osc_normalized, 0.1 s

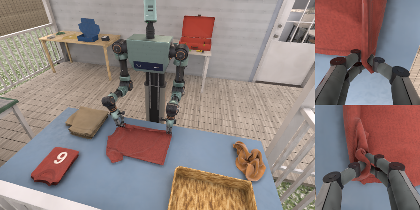R 403 -138 850, -4 32 -95, 100 2 -4, 0, tips 0 -10 144, 12 2 146, -12 3 146. L 376 229 838, -4 -3 -100, -100 -2 4, 0, tips 0 6 145, 12 -3 147, -12 0 146. Base. Camera 1285 346 1761, -78 -18 -59, -23 97 1

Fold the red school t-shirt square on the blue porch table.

[0.041, -0.003, -0.033, -0.017, 0.031, 0.000, 1.00, 0.000, 0.000, 0.000, 0.000, 0.000, 0.000, 0.000, 0.000, 0.000, 0.038, 0.001, -0.029, -0.007, 0.046, 0.000, 1.00, 0.000, 0.000, 0.000, 0.000, 0.000, 0.000, 0.000, 0.000, 0.000, 0.000, 0.000, 0.000]
